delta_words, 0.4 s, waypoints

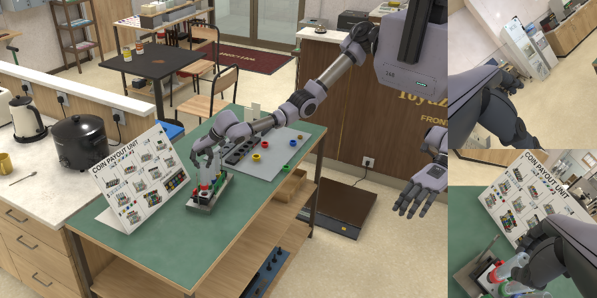R -108 915 1328, 1 100 0, -99 1 14, 20, tips 15 29 124, 22 64 125, 5 65 125, -12 43 56, -28 40 51. L 501 749 861, -29 94 -17, 74 33 59, 96, tips 15 12 123, 26 -105 124, 5 -106 125, -16 -106 122, -40 -102 103. Base. Camera 1116, -1 53 84, 100 3 0

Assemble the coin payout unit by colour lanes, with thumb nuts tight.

R down 8 away 1 tipaway 0 close 15t502516495i499492498m500492497r500500500l500499500 L right 0 B500500500
